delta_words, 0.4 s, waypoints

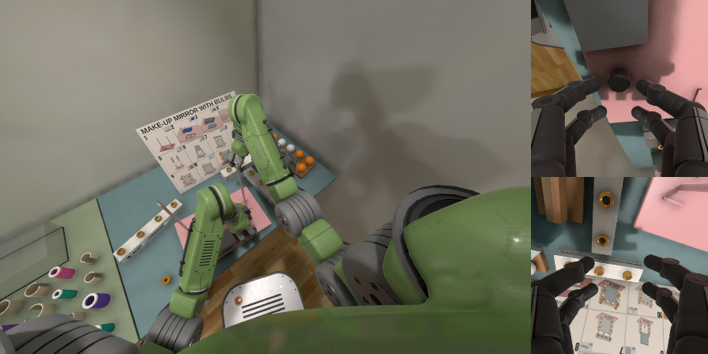R -84 534 450, -13 98 12, -62 2 -79, 55, tips 18 -36 147, 18 36 146, -18 36 146, -18 -35 146. L -66 634 226, 24 97 11, -39 -1 92, 38, tips 18 26 147, 18 -28 147, -18 -23 146, -18 23 146. Base. Camera 1469, 0 82 57, 100 0 0

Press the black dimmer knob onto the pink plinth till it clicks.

R right 0 open 1t500500500i500501500m500501500r500500500 L up 9 tipnear 2 tipleft 4 close 19t500490500i500510500m500507501r500492501 B500500500
